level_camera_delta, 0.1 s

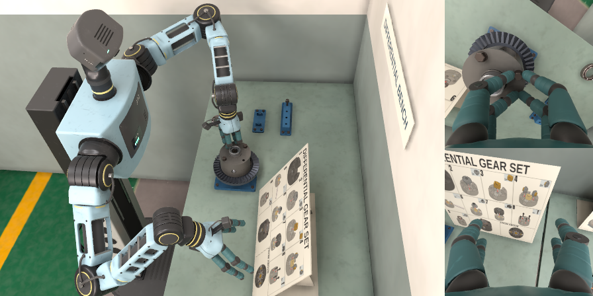R -36 963 505, 71 70 9, 12 0 -99, 112, tips 18 -66 131, 19 65 131, -19 65 132, -19 -66 131. L -61 1086 985, 0 100 0, -34 0 94, 10, tips 20 12 131, 19 -14 131, -19 -7 128, -19 7 128. Base. Camera 1223, -6 75 66, 100 8 0

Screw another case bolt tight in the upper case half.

R501500501500500500499t500500500i500500500m500500500r500500500 L503498501500506500506t500504500i500498500m500496500r500504500 B500500500
